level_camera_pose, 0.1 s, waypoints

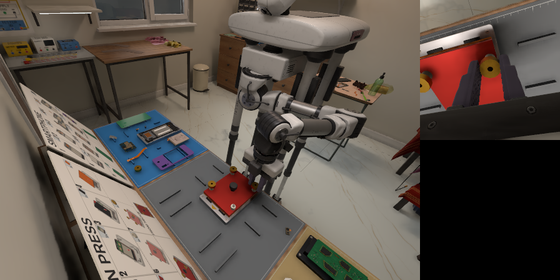R 181 493 417, 1 100 0, 64 -1 -77, 24. Base. Camera 556, 4 61 79, 100 -7 0
R545623354501600500564499423024 B500500500

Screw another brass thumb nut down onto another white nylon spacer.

R545623354501600500597499477033 B500499500
